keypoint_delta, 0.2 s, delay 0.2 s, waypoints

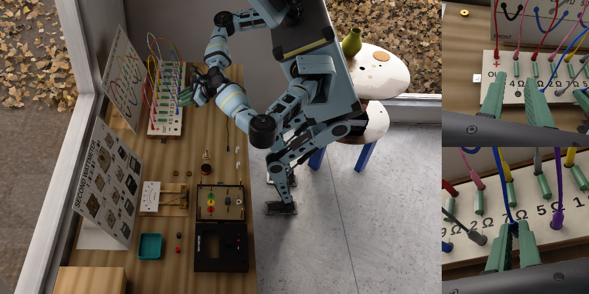R -130 1366 1568, -81 59 -1, 0 1 100, 10. L -106 1237 1378, -77 63 15, 19 0 98, 24. Base. Camera 1420, 3 74 67, 100 -4 0

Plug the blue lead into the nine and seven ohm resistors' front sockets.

R497500501506507508505507488 L498501498501500503500500503 B500500500
